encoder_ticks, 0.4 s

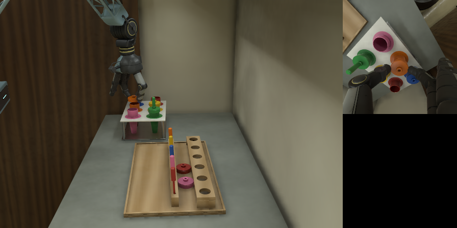R joints 10 35 36 112 -31 37 -81, 659 206 152, 8 6 -99, -57 82 0, 43, tips 0 -35 176, 30 105 172, 0 31 178, -30 94 177. Torso joints 567. Camera 508 -1234 570, 20 92 -33, 98 -22 -2
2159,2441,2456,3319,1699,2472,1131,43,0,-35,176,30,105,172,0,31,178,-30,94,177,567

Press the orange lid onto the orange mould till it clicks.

2155,2448,2452,3314,1697,2477,1133,28,0,-29,174,30,109,170,0,23,176,-30,94,177,567
